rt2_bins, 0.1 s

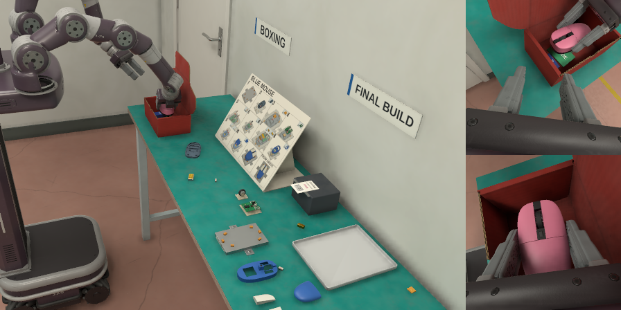R 552 5 879, 6 67 -74, 99 -11 -2, 61. L 470 159 970, 58 -51 -64, -66 -75 0, 48. Base. Camera 84 -1668 1698, 37 77 -52, 92 -40 6

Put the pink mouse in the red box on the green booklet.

0 127 128 120 128 128 128 96 128 128 128 128 128 128 125 128 128 128
